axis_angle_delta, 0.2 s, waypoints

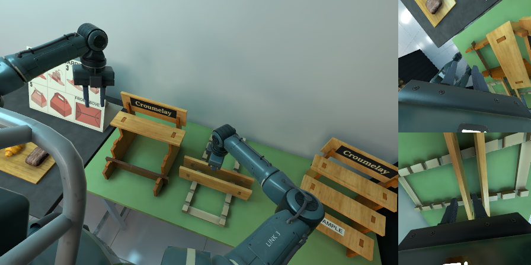R 520 -283 119, 10 -2 -100, -97 21 -10, 34. L 549 157 335, -28 13 -95, 49 -83 -25, 34. Base. Camera 65 -201 859, 63 0 -78, 12 -99 9

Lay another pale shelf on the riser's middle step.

right position: 0.1 -1.6 -0.9; rotation: 0.18 0.98 0.02 5.1
left position: 0.0 0.0 0.0; rotation: -0.44 0.51 0.74 0.3
base: 0.0 0.0 0.0
